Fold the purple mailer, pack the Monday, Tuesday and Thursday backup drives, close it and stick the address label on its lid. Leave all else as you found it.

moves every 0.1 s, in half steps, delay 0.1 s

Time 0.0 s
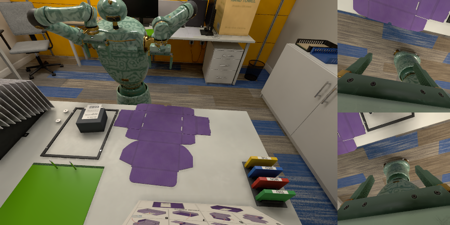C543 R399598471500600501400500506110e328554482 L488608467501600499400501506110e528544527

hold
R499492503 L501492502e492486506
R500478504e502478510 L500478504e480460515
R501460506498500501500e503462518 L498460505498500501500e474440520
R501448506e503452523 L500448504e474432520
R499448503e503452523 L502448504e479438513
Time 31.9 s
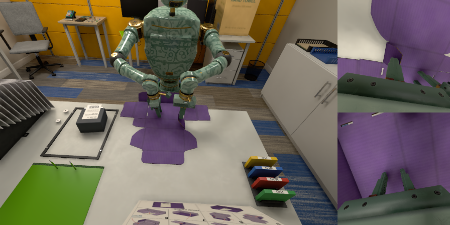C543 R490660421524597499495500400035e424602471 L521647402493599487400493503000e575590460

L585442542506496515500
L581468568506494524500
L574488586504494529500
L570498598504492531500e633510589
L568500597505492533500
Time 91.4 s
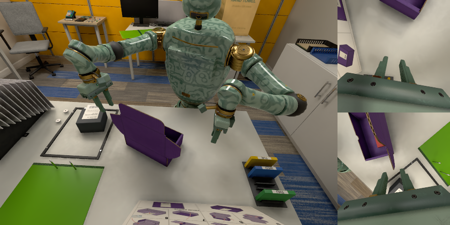C543 R438607371520598494449505414034e432577443 L552628351494599487526514595032e621594370

L622488470511484495500
L624486469509484496500
L622486470508486494500
L624486469508486494500
L622488470509484496500
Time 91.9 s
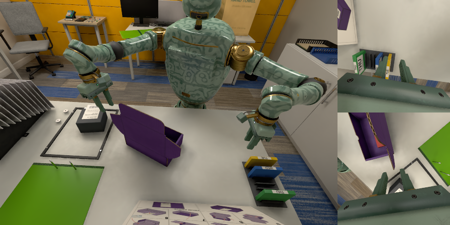C543 R438607371521598494449505414034e432577443 L585625343498600496513505599032e644584384

L612488472507484497500
L571492483
hold
L503500501
hold
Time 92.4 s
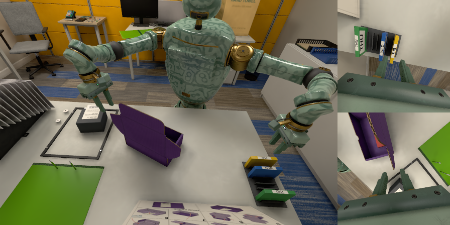C543 R438607371520598494449505414034e432577443 L604623339500600500505500600032e651577393

hold
L498536501
L496572500500498500500
L497584499
L500576500
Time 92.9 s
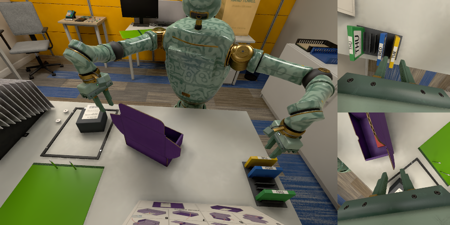C543 R438607371520598494449505414034e432577443 L603633338500600500504500600032e651578393

L500562500
L498550501
L499528503
L501508502
hold
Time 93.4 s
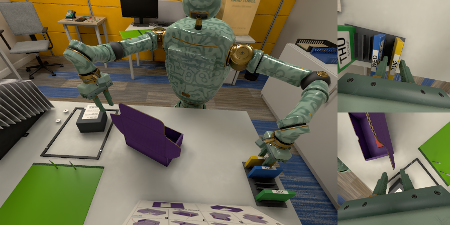C543 R438607371520598494449505414034e432577443 L603647338500600500504500600032e651581392

L500498500500500500468
hold
hold
hold
L501490502
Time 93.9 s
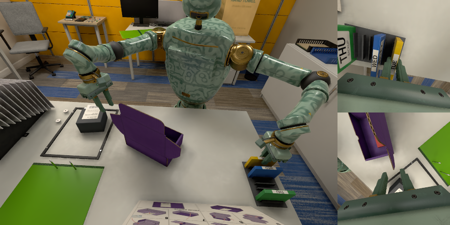C543 R438607371520598494449505414034e432577443 L603647338500600500504500600013e651581392

L501452502
L500410500
L500390500
L500394500
L500430500
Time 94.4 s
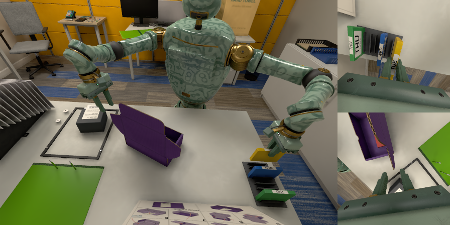C543 R438607371520598494449505414034e432577443 L603629338500600500504500600013e651578392

L501472502
hold
hold
L446498512494506502500
L395498525486512504500
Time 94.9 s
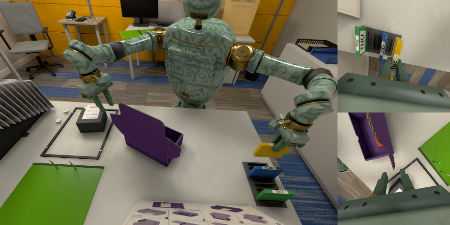C543 R438607371520598494449505414034e432577443 L603623338500600500504500600013e651578392

L374498530483516505500
L374498530483516507500
L374498530483516507500
L374496530483516507500
L374496530483516507500
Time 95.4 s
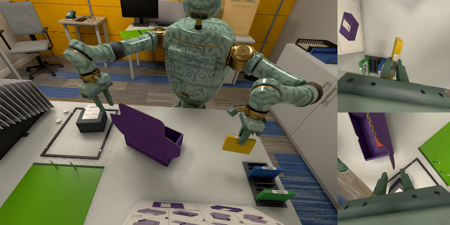C543 R438607371520598494449505414034e432577443 L569623345495599485518516597013e639587380

L374498530483516505500
L376498531484516504500
L374496532485516506500
L374496530483516507500
L374498530483516507500
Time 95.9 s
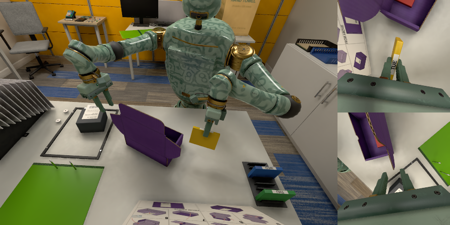C543 R438607371520598494449505414034e432577443 L535622352487595471531531590013e614594367

L374496530483516507500
L375496529483516507500
L375502529483516507500e384526508
L379512528485514506500e389536521
L394542521489510505500
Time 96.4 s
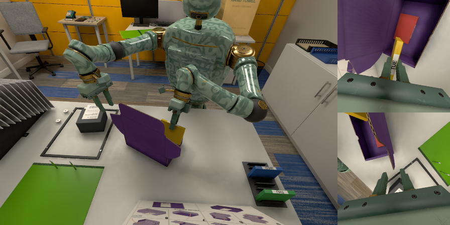C543 R438607371520598494449505414034e432577443 L501623360478589460541546579013e583598364

L412568513
L437578505
L457574496
L475560491
L486542488
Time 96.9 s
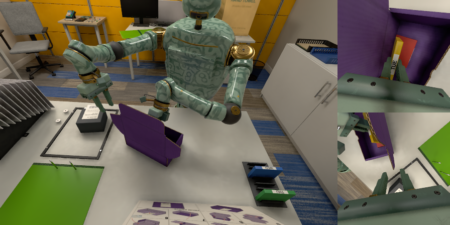C543 R438607371520598494449505414034e432577443 L482639362475587457543549576013e565610372

L497522493
L503508497498500501513
L504502498
L503502501500500500507
L505508507504500498500
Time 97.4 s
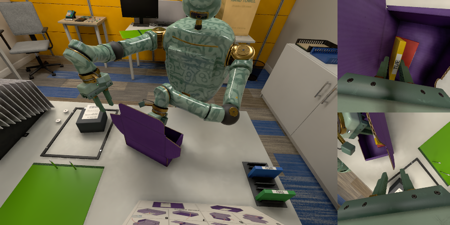C543 R438607371520598494449505414034e432577443 L481644360475586456543550575034e565613374

L510512513507500495510
L512516517510500493500
L509518516512500493508
L505520511512500493500
L505522507512500493500
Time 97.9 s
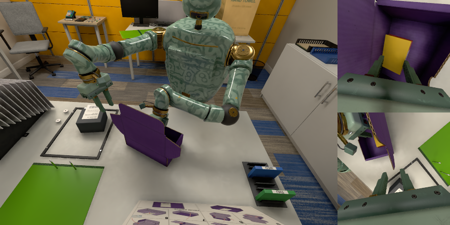C543 R438607371520598494449505414034e432577443 L483648364479591464545542579052e565614374

L507528512512500493500
L512528517512500493500
L512516519511500495500
L512502517509500496503
L507496512
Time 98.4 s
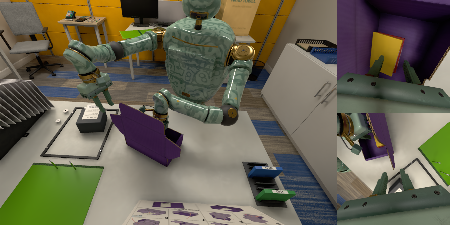C543 R438607371521598494449505414034e432577443 L485654367484595474547531583052e565616375

hold
hold
hold
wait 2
L523450492500500500477
L551404483
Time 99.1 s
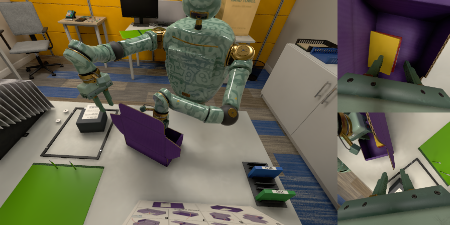C543 R438607371521598494449505414034e432577443 L486653368485596475547529583055e565615375

L576398470502498499500
L592418456505494496500
L605450445507488497500e592462472
L614474436509486496500e604482484
L620488434509486496500e606488494
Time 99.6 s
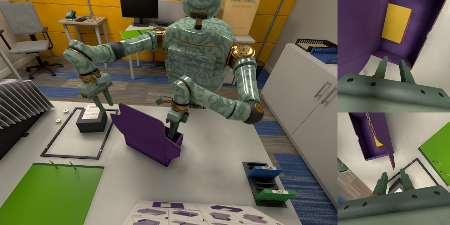C543 R438607371521598494449506414034e432577443 L509632357487597477542526587032e582602365

L619488432509484496500e603484502
L619488432509484496500e597482509
L619488432509484496500e591482514
L620488434509484496500e581480518
L617488433509484496500
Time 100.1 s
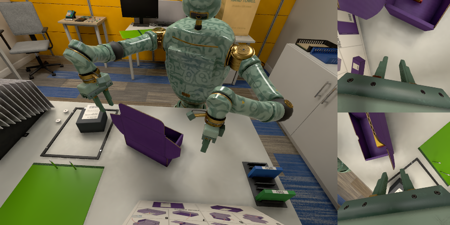C543 R438607371521598494449505414034e432577443 L540630339492599485530517594032e608598366

L617488433507486497500
L617490433507486495500
L615488434508484494500
L617486433509484496500
L617488433507484497500
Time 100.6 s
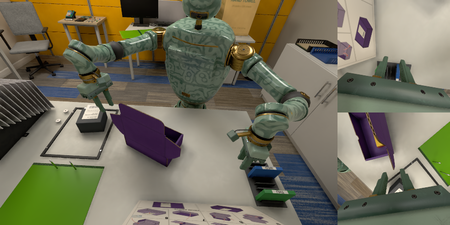C543 R438607371521598494449505414034e432577443 L571627322497600493517508598032e625593371

L615488434507484497500
L614488432507486495500
L606488437507486495500
L566492461
L523496488
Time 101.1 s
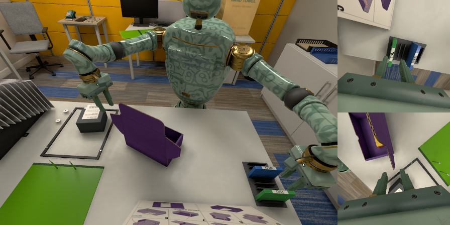C543 R438607371520598494449505414034e432577443 L601624305499600501504499600032e626588371

L502498499
hold
L498506501
L499536503
L499566503500502500500
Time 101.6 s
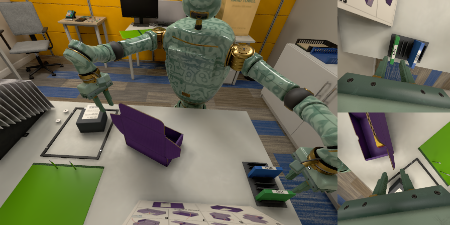C543 R438607371520598494449505414034e432577443 L602625305500600500504500600032e625588371

L499578503e502542510
L499574503
L502564504
L501550502
L501526502
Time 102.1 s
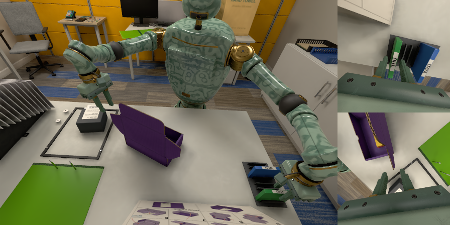C543 R438607371520598494449505414034e432577443 L602644305500600501505499600032e625597373

hold
hold
L501498502500500500468
hold
hold
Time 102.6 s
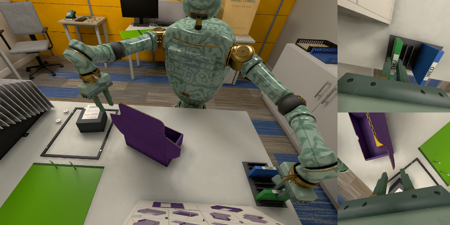C543 R438607371520598494449505414034e432577443 L602646305500600500505500600013e625598373

hold
L500492500
L500452500
L500410500
L501386502
L501390502
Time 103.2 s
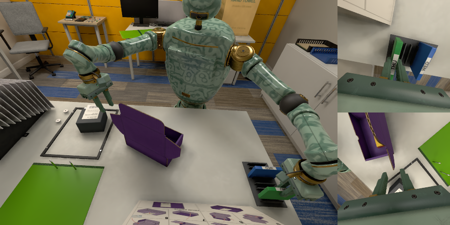C543 R438607371520598494449506414034e432577443 L602637305500600500505500600013e626594372

L501432502
L500474500
L500496500
hold
L492498506498502501500
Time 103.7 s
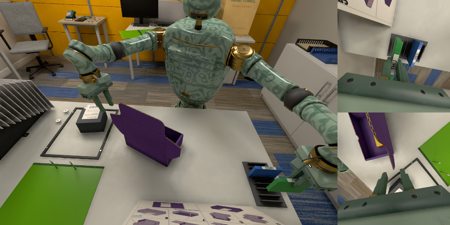C543 R438607371520598494449506414034e432577443 L602623305500600500505500600013e625588371

L455498526493506503500
L415498549488510503500
L394496563486514504500
L390496564487514505500
L391498561488514507500
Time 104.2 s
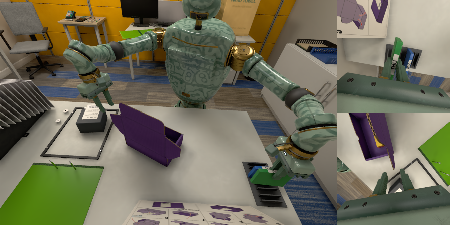C543 R438607371521598494449506414034e432577443 L587622313499600492512508599013e628590373

L391498561488514507500
L390498562487514505500
L390498562487514505500
L390498562485514506500
L391496561485514506500e439522480
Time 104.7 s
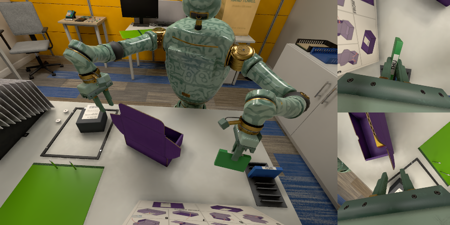C543 R438607371520598494449506414034e432577443 L558623328492598480523521595013e623593371

L391496561485514506500
L391498561486514504500
L391496561486514504500
L391496561485514506500
L392496563485514506500e405516492
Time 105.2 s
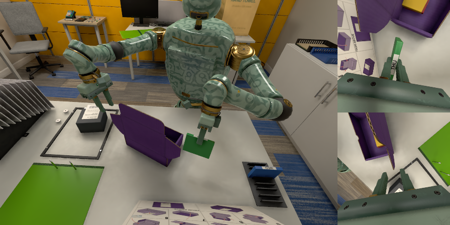C543 R438607371520598494449506414034e432577443 L528622344486594468534535587013e604597365

L393496561485514506500
L391500560485514506500
L392506557487512505500
L400528545491508504500e407532527
L410552529494506502500
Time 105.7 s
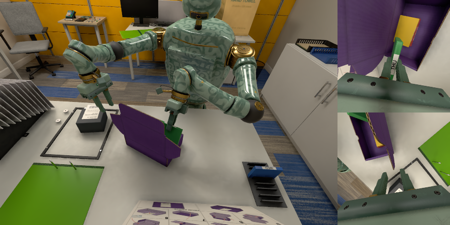C543 R438607371520598494449505414034e432577443 L499623359477588458542548577013e577599365

L431564512
L454562498
L475550491499500503500
L487538490
L497520493
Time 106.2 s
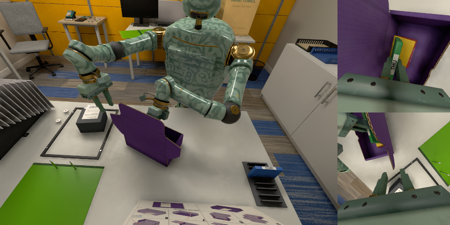C543 R438607371520598494449506414034e432577443 L482637362475587457544550575013e564610373

L500508496500500500513
hold
L503502501502500499508
L506508508504500498500
L511512515507500495509
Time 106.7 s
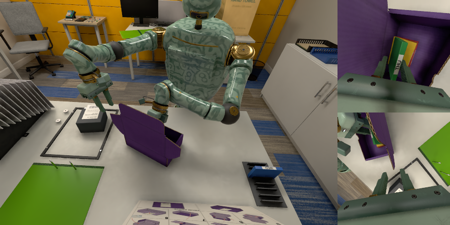C543 R438607371520598494449505414034e432577443 L481640361475587457544550575034e564612373

L512516517508500494500
L508518514510500493508
L506520508512500493500
L505522507512500493500
L507526512512500493500
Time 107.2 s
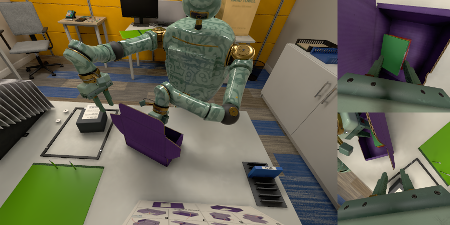C543 R438607371520598494449505414034e432577443 L483645364480591464546541579051e564613374

L510528518512500493500
L511516521511500495500
L512502519509500496503
hold
hold
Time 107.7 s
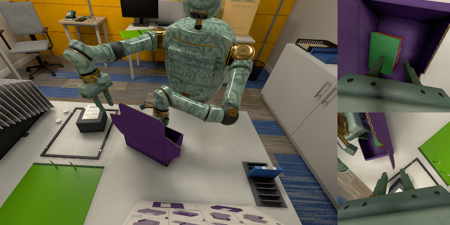C543 R438607371520598494449505414034e432577443 L486650368485595474548530582055e565614374

L501498502
hold
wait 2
L527452486502500499479
L555406472
L568390456509500501500
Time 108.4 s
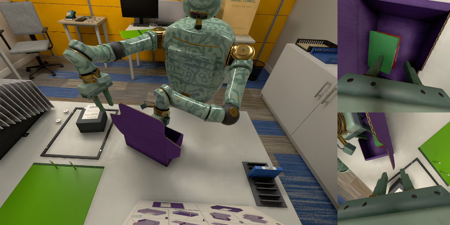C543 R438607371521598494449506414034e432577443 L488647368485596475548529583053e566612373

L568398445517502499500e558436462
L567406432524502501500e557442471
L566412426529502501500e553442477
L567412423531502502500e546438480
L558416423531502502500e526434485
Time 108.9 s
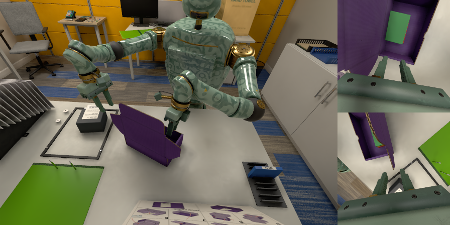C543 R438607371521598494449505414034e432577443 L506621353484598491549516586033e581595363

L520436409525502502500e478446494
L483462403516502502500e430458504
L475486437
L489498479
hold
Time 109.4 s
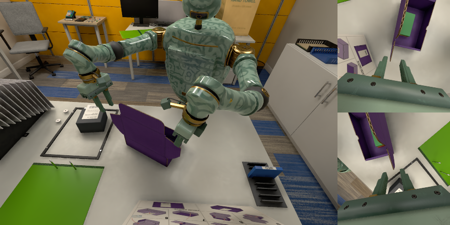C543 R438607371521598494449505414034e432577443 L510607331482598512551499586033e575582362

hold
hold
hold
hold
L501500502
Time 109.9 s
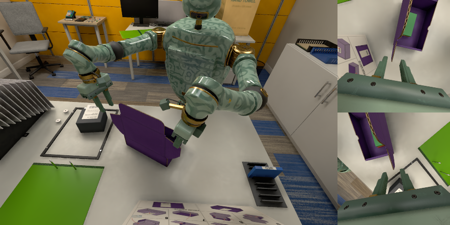C543 R438607371521598494449506414034e432577443 L510607331482598511550500586033e575583362

hold
hold
hold
R517526495498498501500 L496524502502500499500
R532552489494496502500 L494550501
R531558487494496502500 L493556499
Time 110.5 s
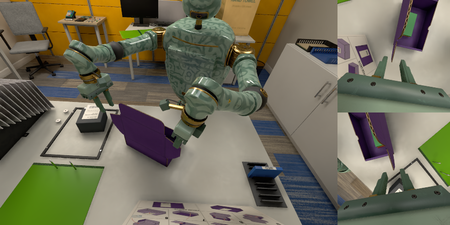C543 R439609371520598494449505414034e432578443 L509609331482598511550499587033e574584363

R526544489496496502466 L496544500500500500466
R517524495 L499522503
R506508499498500501500 L499506503
hold
hold
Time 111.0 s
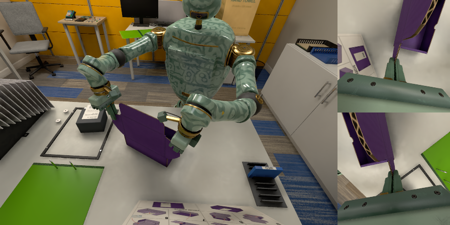C543 R445618368519598491451502413002e433585442 L508618331483598511550499586002e574590363

hold
R503502501500504500500 L501500502502496499500
R508502509500526500500 L505500511502472499500
R513502516499554503500 L507500521500446500500
R522502521499576503500e468510533 L508498529499424498500
R528502521498590501500 L504498535501410497500
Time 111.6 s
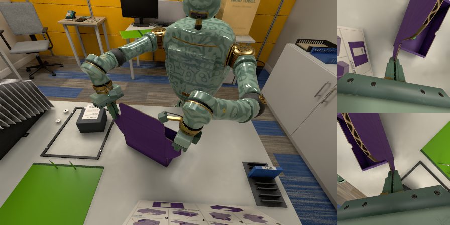C543 R446618370516598487435501424002e429586445 L509618333481598507533500594002e578591363

R536502517498598501500 L499498539504402498500e529490496
R539502514499604503500 L493498540504396498500
R542500506499604503500 L486500539506396498500
R539500499499602503500 L480500535504398498500
R534502494494594502500 L480502530503406501500
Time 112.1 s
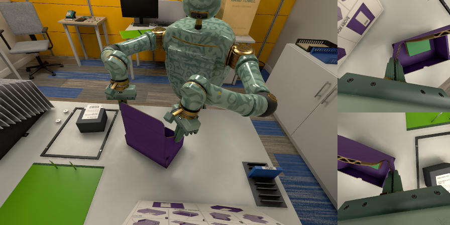C543 R454618374500598480400501504002e425582449 L508618342482598488446501584002e586587362

R531504496488580507500 L484504529498420505500
R527512508475550513500e500494500 L497512529484448513500
R523520523464522522500e481518521 L511520532472478521500e537526500
R519532535453504529500 L522530536459496526500e555552502
R518540538449498533500 L526538537452502529500
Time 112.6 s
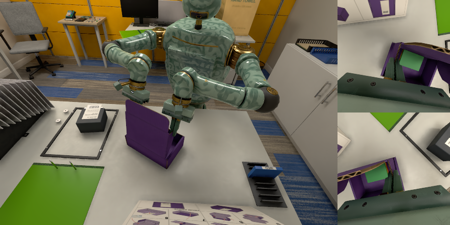C543 R462621375480593468418502558002e427577448 L506621349483592464409499541002e586584361

R518544536449498533500 L523540534451502527500
R515542530455500528500 L516536528458502524500
R509528520472500516500 L510520518477500516500
hold
hold
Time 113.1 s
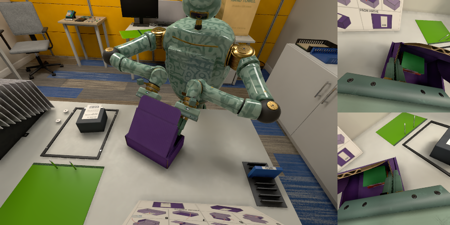C543 R467629383461564434417505555002e424588452 L510630357464564432410495544002e596599365

hold
L501498502
hold
hold
L503496503
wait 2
L501496502
hold
R496506502500502500524
R494506502
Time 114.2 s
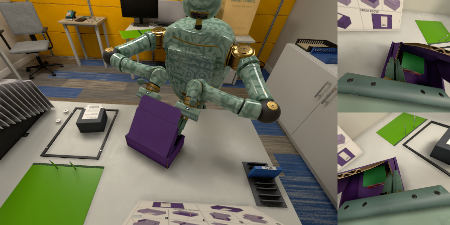C543 R467629383461565434416505555002e424588452 L510630357464564432410495544002e596599365

R498496505
R506484515
R515470530499498503500
R524456546502494506500
R520434552508482508500
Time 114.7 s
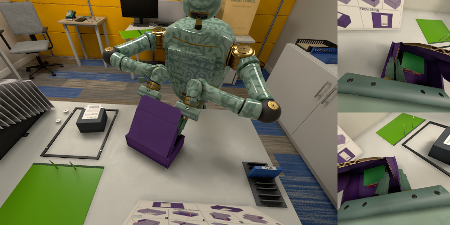C543 R468627386461564434416505555026e423587452 L511630357464566434410495543002e596599364

R506410545517466508500
R487396536526452511474
R476392525531440511500
R482404508533432512500
R496426486536424513500
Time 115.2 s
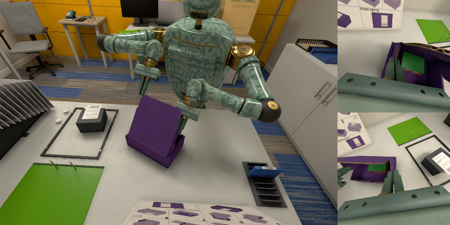C543 R468605397478573435403491523000e415572464 L511630357464566434410495543002e596599364

R516456465539422514500e513494475
R533482451539422514500e532502438
R539496444539422514500e548500419
R541498443538420517500
R545506446534426514500
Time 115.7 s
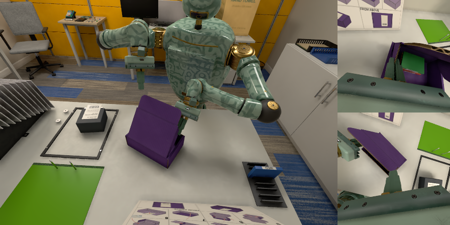C543 R472594388507591459415484450000e420570457 L511630357464566434410495543002e596599364

R555522446529436512500
R561540454521454508500 L501496502497500503524
R562552467509478507500
R548544480 L503494507
R523524492 L508488514
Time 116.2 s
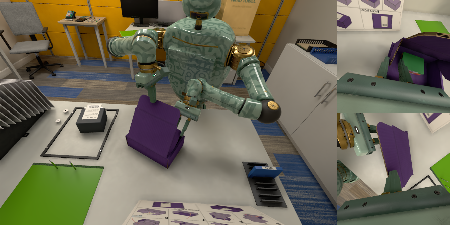C543 R487601375512598487451494413000e439570437 L511630357464565433410495543026e596599364

R506506499 L518472527500502496500
L530456544502504488500
L553450538507512480500
L586456513516526471500
L585468479514542472474
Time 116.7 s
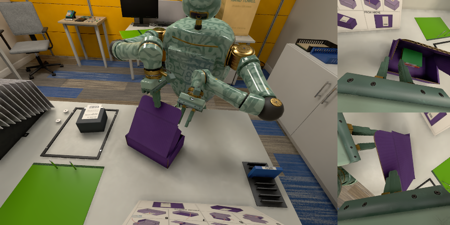C543 R490604374512598486451493413000e441572436 L517622365466568436412500547026e598593363

L545480446499556483500
R502502504 L508486421485564489500
R513526525 L478484403484572483500
R527556549e479544513 L454480391492578471500
R531582558 L427492409497574467500
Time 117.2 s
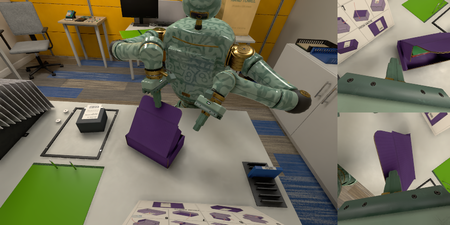C543 R491606376511598485450493413000e439573437 L527616350454577456448517584000e623590370

R531596557 L406510438499572466500
R529606553 L393532483498562470500
R528610551 L382546520498552475500
R522606543e500584522 L377556537499546477500
R515594530500498500500 L376556542499544477500
